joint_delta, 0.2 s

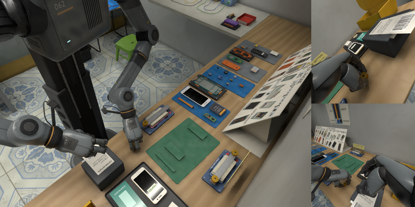R joints -49 85 -11 131 -28 1 123, 321 -215 202, -4 58 -82, 100 7 0, 34, tips 17 21 123, 26 72 124, 6 72 125, -13 40 67. L joints 18 25 -84 96 -17 -53 68, 353 -80 17, 3 -2 -100, -84 54 -4, 17, tips 16 -29 123, 25 -63 125, 6 -63 124, -13 -41 59. Torso joints 860. Base. Camera 682 -430 819, -35 57 -75, 84 54 2

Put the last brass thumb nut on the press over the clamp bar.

R500500500500500500500501t499500500i500500500m500500500r500500500 L501503501509503494496485t504475491i499514495m500512494r500500499 B500500500
